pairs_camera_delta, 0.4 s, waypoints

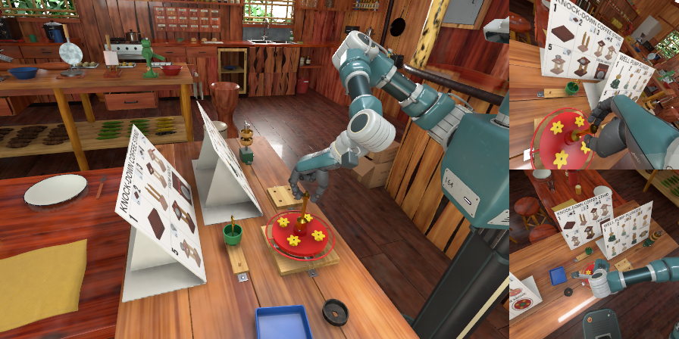R 132 66 679, -4 86 52, -89 -26 37, 21, tips 15 29 124, 24 65 125, 7 65 125, -10 40 66, -21 39 59. Base. Camera 593, 4 -85 -52

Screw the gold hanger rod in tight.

position x=+0 y=-2 z=+1 rotation rx=+2.0 ry=-43.4 rz=-25.9 grip=-6 thumb thumb_x=+0 thumb_y=+4 thumb_z=+0 index index_x=+0 index_y=-3 index_z=+0 middle middle_x=+0 middle_y=-5 middle_z=+0 ring ring_x=+0 ring_y=+0 ring_z=+0 little little_x=+0 little_y=+0 little_z=+0 | base forward=+0 left=+0 turn_left=+0.0
